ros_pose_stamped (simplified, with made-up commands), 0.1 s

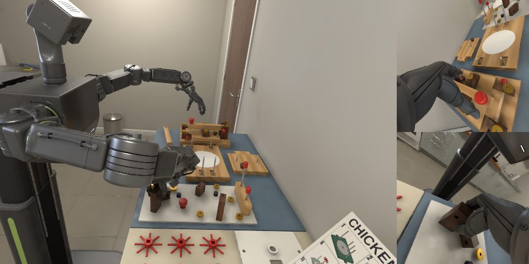R 381 -75 920, 0 0 -100, -93 36 0, 17, tips 13 23 104, 20 53 105, 5 53 105, -8 34 51, -18 33 46. L 532 533 1043, 0 0 -100, -82 57 0, 81, tips 13 10 103, 18 -89 104, 3 -90 105, -11 -90 102, -24 -88 86. Base. Camera 443 -716 1469, 9 91 -41, 99 -6 10
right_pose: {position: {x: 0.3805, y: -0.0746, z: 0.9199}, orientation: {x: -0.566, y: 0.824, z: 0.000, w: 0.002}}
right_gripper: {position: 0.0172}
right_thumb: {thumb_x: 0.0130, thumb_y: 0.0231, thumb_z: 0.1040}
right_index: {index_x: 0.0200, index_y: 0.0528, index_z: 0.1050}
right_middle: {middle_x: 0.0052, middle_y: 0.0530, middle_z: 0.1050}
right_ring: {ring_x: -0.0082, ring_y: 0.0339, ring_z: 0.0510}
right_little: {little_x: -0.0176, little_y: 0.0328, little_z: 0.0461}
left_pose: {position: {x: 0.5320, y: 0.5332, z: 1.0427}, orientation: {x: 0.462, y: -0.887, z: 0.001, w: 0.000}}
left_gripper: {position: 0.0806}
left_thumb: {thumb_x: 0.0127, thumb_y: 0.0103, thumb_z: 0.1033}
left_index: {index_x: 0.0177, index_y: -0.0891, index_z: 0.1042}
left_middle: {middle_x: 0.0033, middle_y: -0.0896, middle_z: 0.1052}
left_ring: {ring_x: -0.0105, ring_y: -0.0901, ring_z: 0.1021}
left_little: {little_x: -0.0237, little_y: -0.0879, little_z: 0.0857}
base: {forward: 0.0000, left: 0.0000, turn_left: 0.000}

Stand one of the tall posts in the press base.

right_pose: {position: {x: 0.3806, y: -0.0746, z: 0.9200}, orientation: {x: -0.566, y: 0.824, z: 0.000, w: 0.002}}
right_gripper: {position: 0.0021}
right_thumb: {thumb_x: 0.0140, thumb_y: 0.0381, thumb_z: 0.1001}
right_index: {index_x: 0.0188, index_y: 0.0452, index_z: 0.1024}
right_middle: {middle_x: 0.0053, middle_y: 0.0453, middle_z: 0.1022}
right_ring: {ring_x: -0.0082, ring_y: 0.0339, ring_z: 0.0496}
right_little: {little_x: -0.0174, little_y: 0.0328, little_z: 0.0447}
left_pose: {position: {x: 0.5320, y: 0.5333, z: 1.0427}, orientation: {x: 0.462, y: -0.887, z: 0.001, w: 0.000}}
